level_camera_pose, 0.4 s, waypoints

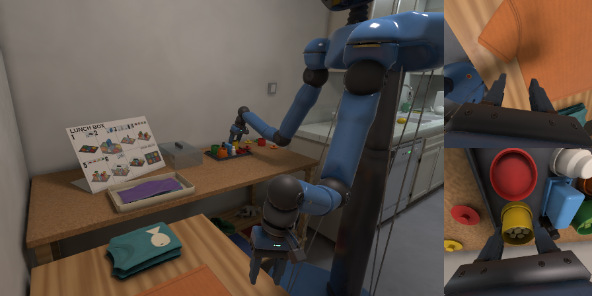R 90 453 1634, -23 94 25, -75 0 -66, 57. L 113 466 490, -12 99 -1, -99 -12 -10, 47. Base. Camera 516, 1 29 96, 100 -2 0
R523613659477594525425500434057 L528617373488599499401488490047 B500500500

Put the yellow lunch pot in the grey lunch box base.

R523616659478594526424500435055 L528617373488599499401488491047
